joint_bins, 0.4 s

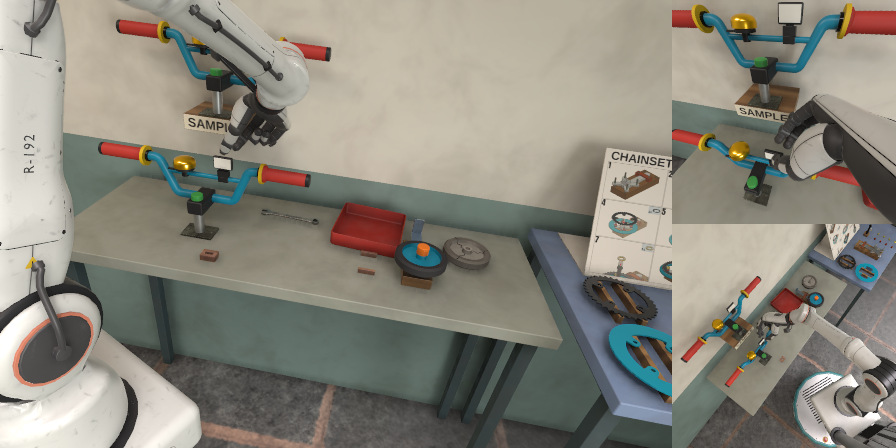R joints -6 8 110 47 50 -57, 598 254 1033, -18 53 -83, 93 37 3, 21, tips 21 46 177, 33 87 178, 9 88 177, -14 57 93, -30 56 84. Torso joints 463. Base. Camera -28 -403 1377, 74 42 -52, 54 -83 10

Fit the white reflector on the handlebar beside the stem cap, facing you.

136 94 149 113 143 134 92 128 120 128 128 135 128 128 135 128 128 128 128 128 128 128 128 128 128 128
